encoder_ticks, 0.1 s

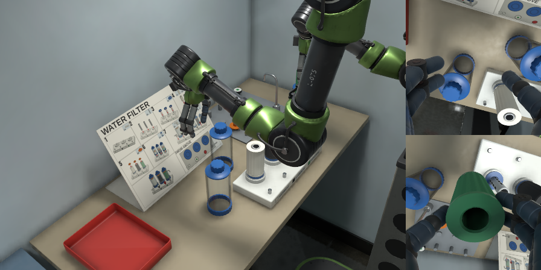R joints -9 -17 132 -38 -103 -114, 350 -240 1086, -2 3 -100, -35 94 3, 47, tips 0 -32 145, 12 32 146, -12 32 146. L joints 0 2 110 35 -100 108, 486 170 1065, 4 9 -100, 17 -98 -8, 66, tips 0 42 146, 12 -41 147, -12 -41 147. Torso joints 833. Base. Camera -190 897 1774, 53 -59 -60, -77 -63 -6
1942,1851,3546,1610,878,749,47,0,-32,145,12,32,146,-12,32,146,2046,2074,3294,2444,910,3282,66,0,42,146,12,-41,147,-12,-41,147,833,0,0,2048

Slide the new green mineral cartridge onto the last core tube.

1807,1837,3536,1645,954,702,32,0,-11,138,12,14,142,-12,14,142,2046,2074,3294,2445,910,3282,66,0,42,146,12,-42,147,-12,-41,147,833,0,0,2048
